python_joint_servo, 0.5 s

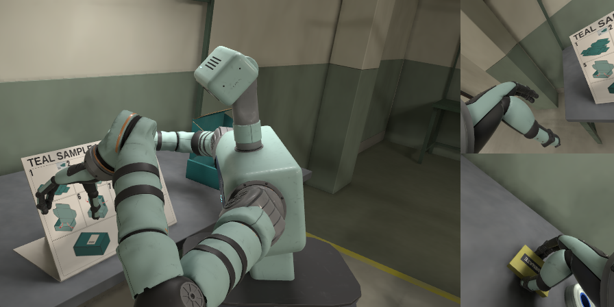R joints 16 72 -2 100 65 -87 99, 515 -531 795, 10 8 -99, 61 -79 0, 44, tips 13 11 105, 17 68 105, 3 68 105. L joints 64 78 -6 135 122 -117 102, 439 220 1052, 5 -15 -99, -99 10 -6, 75, tips 13 5 104, 18 -83 106, 3 -83 106. Torso joints 154. Base. Camera 284 960 1441, -15 -93 -32, -98 12 14
right.servo_j([0.286, 1.265, -0.031, 1.745, 1.140, -1.527, 1.729])
right.gripper.move(0.044)
right.move_thumb(0.013, 0.011, 0.105)
right.move_index(0.017, 0.068, 0.105)
right.move_middle(0.003, 0.068, 0.105)
left.servo_j([1.114, 1.363, -0.112, 2.353, 2.130, -2.050, 1.782])
left.gripper.move(0.075)
left.move_thumb(0.013, 0.005, 0.104)
left.move_index(0.018, -0.083, 0.106)
left.move_middle(0.003, -0.083, 0.106)
torso.move(0.154)
base.move(0.000, 0.000, 0.000)

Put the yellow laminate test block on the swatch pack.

right.servo_j([0.223, 1.354, 0.072, 1.812, 1.263, -1.558, 1.705])
right.gripper.move(0.029)
right.move_thumb(0.015, 0.040, 0.098)
right.move_index(0.017, 0.048, 0.102)
right.move_middle(0.003, 0.058, 0.103)
left.servo_j([1.114, 1.365, -0.111, 2.355, 2.132, -2.050, 1.784])
left.move_thumb(0.012, 0.004, 0.104)
